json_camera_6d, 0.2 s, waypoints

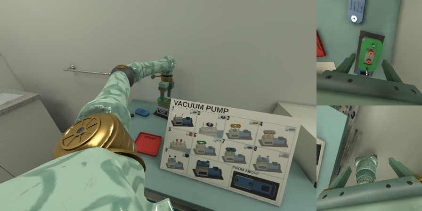R 399 326 105, 0 84 55, 39 50 -77, 110. L 49 -49 761, 0 84 55, 51 -47 72, 78. Base. Head 67 33. Camera 1354, 0 -84 -55
{"right": {"position": [0.399, 0.326, 0.105], "rotation": [0.920, -0.213, 0.328, 0.391, 0.504, -0.770], "gripper": 0.110}, "left": {"position": [0.049, -0.049, 0.761], "rotation": [-0.859, -0.281, 0.427, 0.511, -0.472, 0.718], "gripper": 0.078}, "base": [0.000, 0.000, 0.000], "head": [1.169, 0.580]}

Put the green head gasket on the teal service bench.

{"right": {"position": [0.398, 0.326, 0.105], "rotation": [0.920, -0.214, 0.327, 0.391, 0.504, -0.770], "gripper": 0.110}, "left": {"position": [0.048, -0.043, 0.765], "rotation": [-0.859, -0.281, 0.427, 0.512, -0.472, 0.718], "gripper": 0.078}, "base": [0.000, 0.000, 0.000], "head": [1.169, 0.580]}
